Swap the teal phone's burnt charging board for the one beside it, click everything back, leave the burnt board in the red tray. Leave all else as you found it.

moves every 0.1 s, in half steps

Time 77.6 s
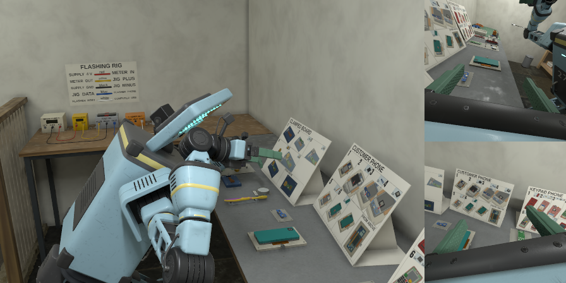C517 R535593515590529533542465416110e482634446 L531647640514510402401498485110e458682703

L500500500500500500468
L502500498503490503500
L504500499507476508500
L505500497508470512500
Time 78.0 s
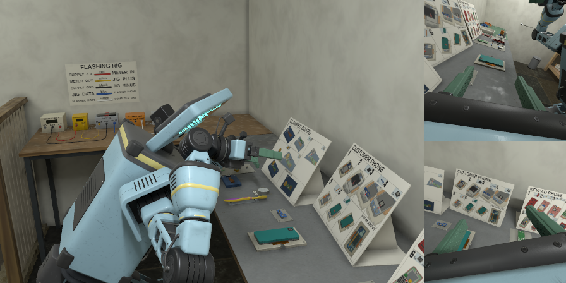C517 R535593515590529533542465416110e482634446 L532646640525514404404494474078e455681705

L505500495508468512500
L507500495510466512500
L505500497510466512500
L504498499510466512500
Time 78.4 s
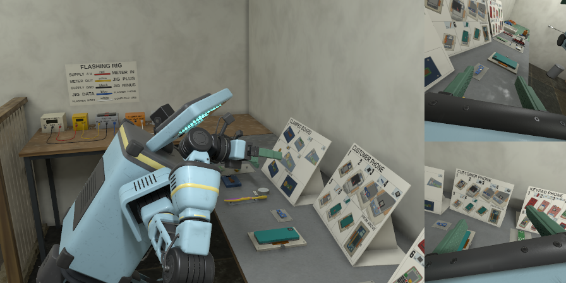C517 R535593515590529533542465416110e482634446 L533647639546524415414488450078e449677712

L504498499510466512500
L502500498508466512500
L502500498508466512500
L502500498510466512500
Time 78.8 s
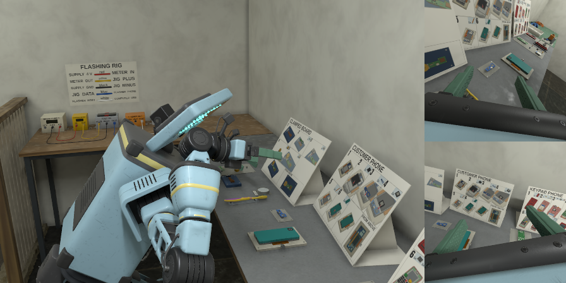C517 R535593515590529533542465416110e482634446 L533646638564534431431485429078e447670716

L502500498510466512500
L502500500510466512500
L502500500510466512500
L502498500508464512500
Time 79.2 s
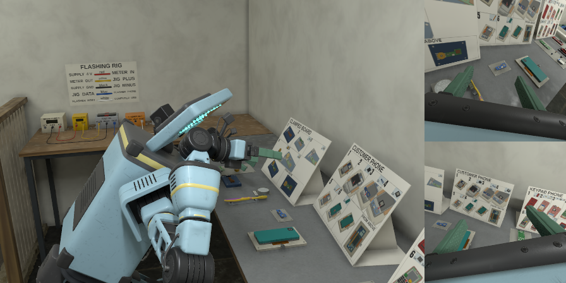C517 R535593515590529533542465416110e482634446 L534647638575545452453486413078e453666716

L500498500508464512500
L500498500510466512500
L498498502510466512500
L498498502510466512500
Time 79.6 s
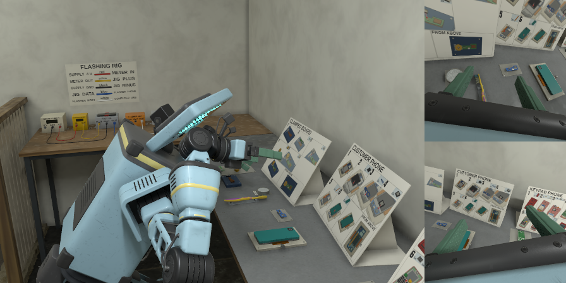C517 R535593515590529533542465416110e482634446 L534646638580555477479489403078e464662711

L498498500509466514500
L496500499509466514500e558456467
L496500499510468512500e545436479
L496498501510468512500e541424482
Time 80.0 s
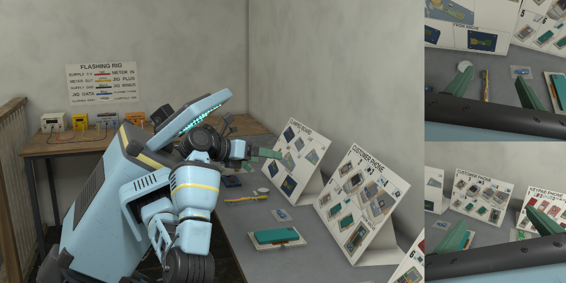C517 R535593515590529533542465416110e482634446 L533646638578563501505496400078e476652704

L495498503508466512500e538424477
L496498501506476509500e524442485
L498498502503490505500
hold
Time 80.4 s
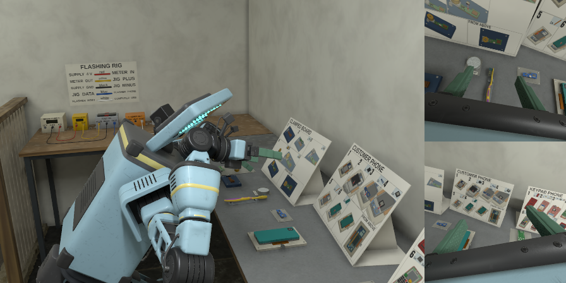C517 R535593515590529533542465416110e482634446 L532646639573567515520500402078e482640701

hold
L500500500502500500500
L492496498512498509500e511464488
L484490497524494520500e519422477
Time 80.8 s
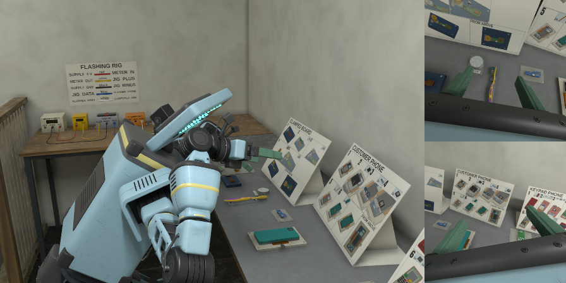C517 R535593515590529533542465416110e482634446 L531645639569569520521507402078e483637700

L479482493530494523500e517394469
L475480493530494523500e505382468
L471476492530494523500e498380461
L471474494530492523500e493388454
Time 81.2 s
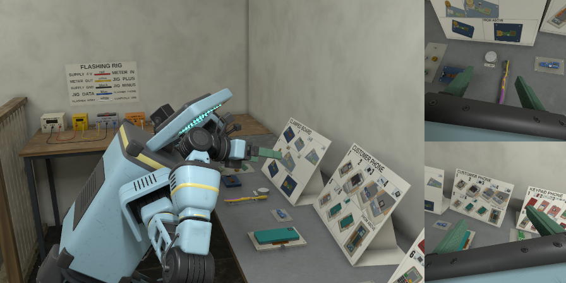C517 R535593515590529533542465416110e482634446 L525641637556573540522534409078e484612693

L475480495530492525500e492404449
L480484496528494522500e492422451
L490492500516496514500e494458470
Le496486491
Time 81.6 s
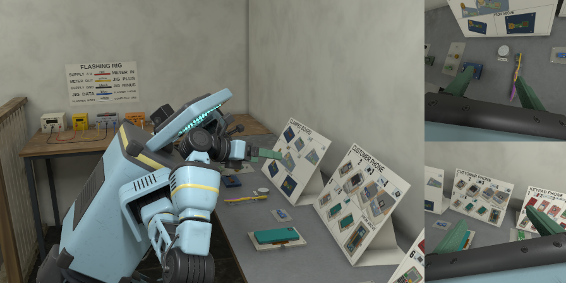C517 R535593515590529533542465416110e482634446 L522638637544571554521551416078e483596683

L500500500
hold
hold
hold
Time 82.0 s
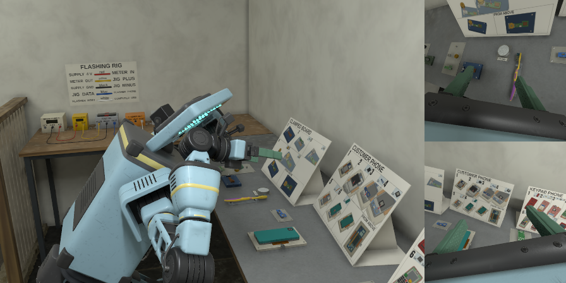C517 R535593515590529533542465416110e482634446 L522638637544572554521551416078e483595683

L511488523506494491500
L523474548512488482500
L531462568514484481500
L537454584515484479500e461474529
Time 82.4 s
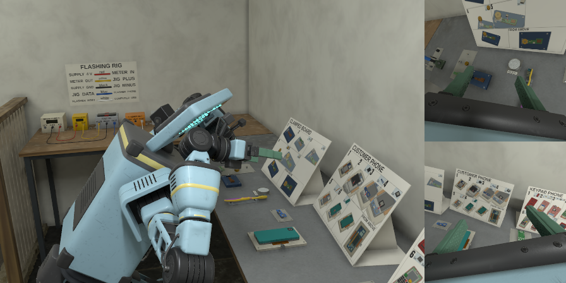C517 R535593515590529533542465416110e482634446 L528632648547561564534554423078e479593686

L542450591515484479500e462482533
L541452588514484481500e469490528
L534460573514484481500
L523468554514486481500
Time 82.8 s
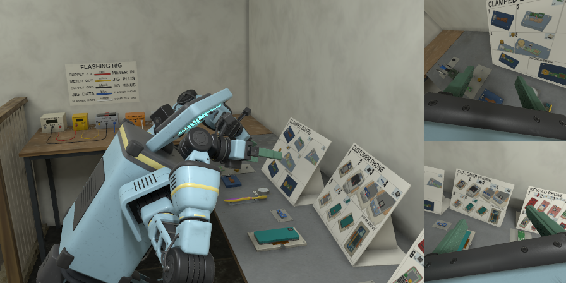C517 R535593515590529533542465416110e482634446 L536622666547546575552555434078e473590692

L512482529509492488500
L504494509
hold
hold
hold
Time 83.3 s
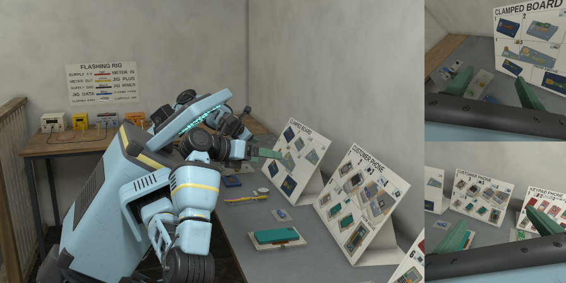C517 R535593515590529533542465416110e482634446 L537620669546543578555555437078e472590692

B498502495
B495505485
B492509474
B489512464
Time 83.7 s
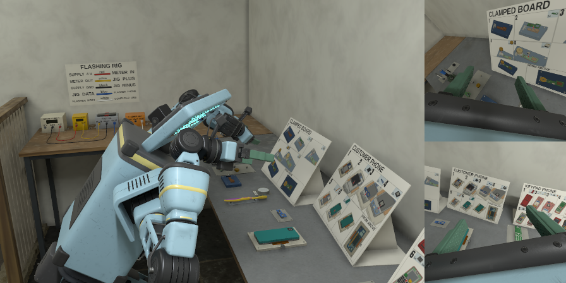C517 R528593510592529528537465414110e474634444 L539621663551543575551555434078e474590691

B486515455
B484519446
B482522439
B480524433
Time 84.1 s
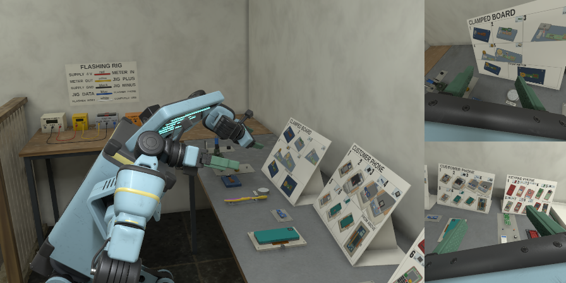C517 R505593499595529512522465409110e443634443 L542621648563543565539555426078e483590686

B478525429
B477526425
B477527422
B477528422
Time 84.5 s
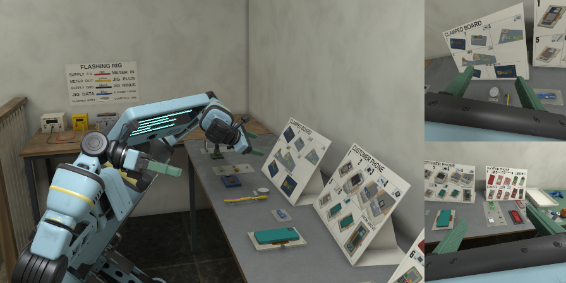C517 R471593489595529489500465406110e399634449 L542620625576543549521555419078e493590677

B477527423
B478526425
B479525428
B480523434
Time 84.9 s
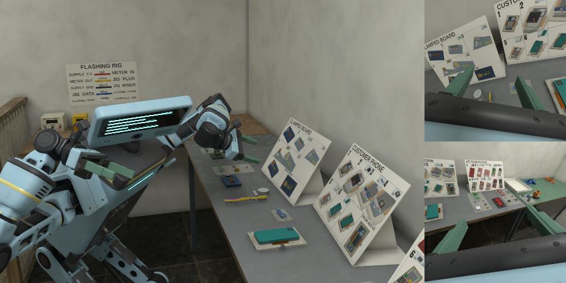C517 R437593488590529468479465409110e357634466 L537620605585543530502555416078e501590666

B482521440
B484518448
B487515456
B490512466
